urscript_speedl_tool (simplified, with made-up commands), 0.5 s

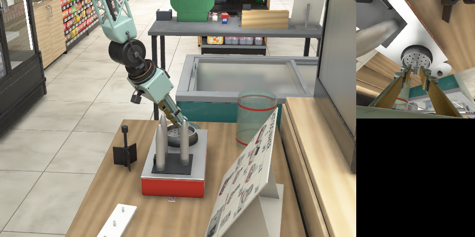R -1 637 1376, 45 83 32, -58 0 82, 32. Camera 774, 0 41 91, 100 1 0

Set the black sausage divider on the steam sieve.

speedl(in_tool([0.005, 0.004, -0.060, -0.06, -0.02, -0.04]), a=5)
rq_move(182)
